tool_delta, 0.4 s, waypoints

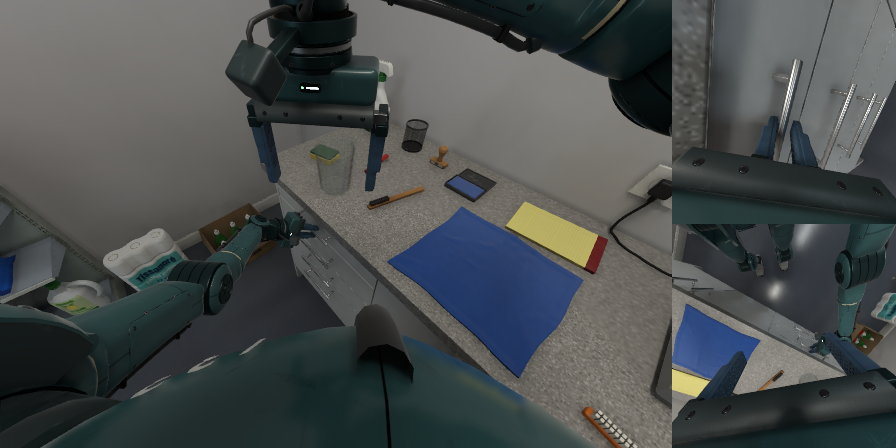R -18 180 244, 0 100 0, -99 0 14, 110. L -78 639 541, 71 57 42, -44 82 -36, 19. Base. Head 8 48. Camera 669, 0 74 67, 100 0 0

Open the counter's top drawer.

R500500500 L500501500500500500488 B500500500 E501500
